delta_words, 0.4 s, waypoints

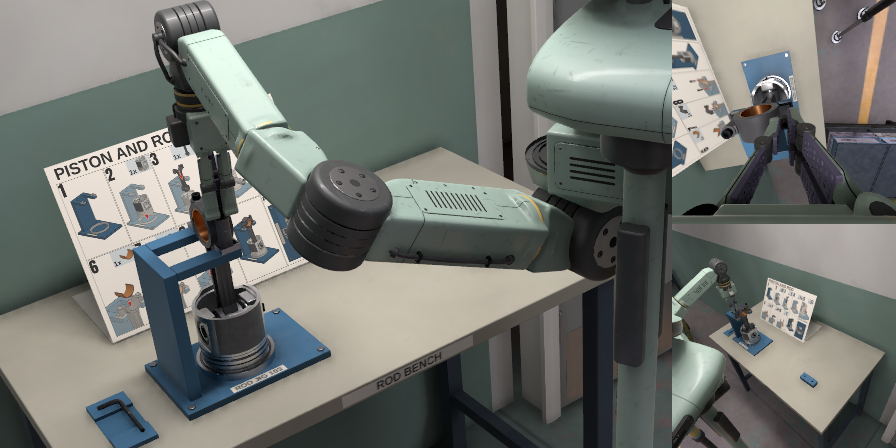R -237 657 1333, 0 100 0, 35 0 -94, 9. Base. Camera 1711, -5 47 88, 99 11 0

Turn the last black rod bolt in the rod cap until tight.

R near 1 cw 55 close 8 B500500500
